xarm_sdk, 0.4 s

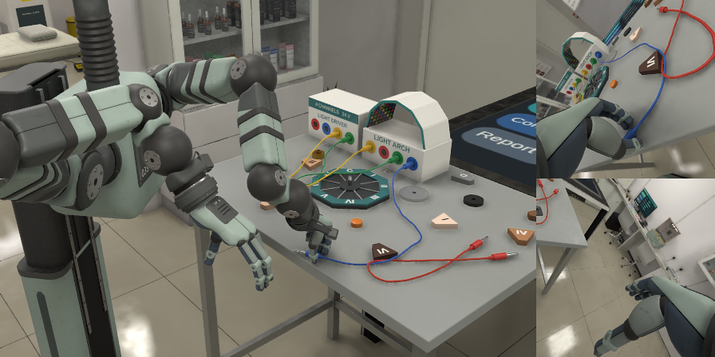R 377 -304 201, 0 0 -100, 95 -30 0, 81, tips 13 -10 103, 18 89 104, 3 90 105, -11 90 102. L 458 31 12, -2 1 -100, -32 -95 0, 23, tips 13 -21 104, 20 -57 105, 5 -57 105, -9 -33 56. Base. Camera 579 -1019 718, -19 87 -45, 98 19 -3
right.set_servo_cartesian([376.9, -303.8, 200.5, -179.9, 0.1, 72.7])
right.set_gripper_position(850)
right.move_thumb(12.5, -10.3, 103.3)
right.move_index(17.7, 89.0, 104.3)
right.move_middle(3.3, 89.6, 105.3)
right.move_ring(-10.5, 89.9, 102.2)
left.set_servo_cartesian([458.5, 31.1, 12.4, 180.0, 1.1, -18.6])
left.set_gripper_position(248)
left.move_thumb(12.6, -21.0, 104.3)
left.move_index(19.6, -57.4, 105.5)
left.move_middle(5.4, -56.8, 105.3)
left.move_ring(-8.5, -33.4, 55.7)
base.move(0.0, 0.0, 0.0)

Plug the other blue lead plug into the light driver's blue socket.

right.set_servo_cartesian([377.0, -303.9, 200.4, -179.9, 0.2, 72.7])
left.set_servo_cartesian([458.2, 30.9, 12.0, 179.9, 1.1, -18.6])
left.set_gripper_position(101)
left.move_thumb(12.7, -28.1, 104.3)
left.move_index(19.7, -48.2, 105.6)
left.move_middle(5.4, -48.3, 105.3)
left.move_ring(-8.3, -33.9, 54.9)
base.move(0.1, 0.1, 0.0)
